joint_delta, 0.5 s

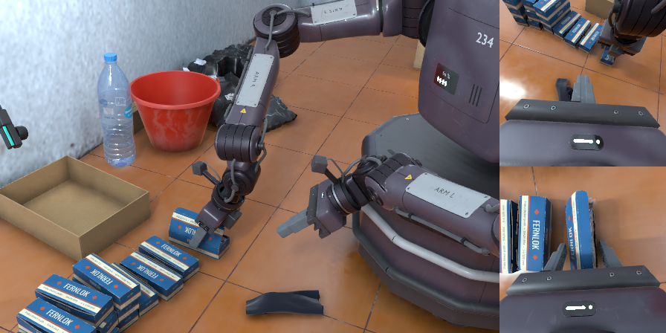R joints 78 28 -116 79 -63 -30 13, 542 -230 35, 29 -33 -90, -75 -66 0, 60. L joints 69 33 -107 120 -17 -60 -77, 434 -43 159, 65 -37 -67, -49 -87 0, 0. Torso joints 15. Camera 814 699 798, -32 -79 -52, -93 36 4

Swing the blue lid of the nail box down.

R517485551339436740350500
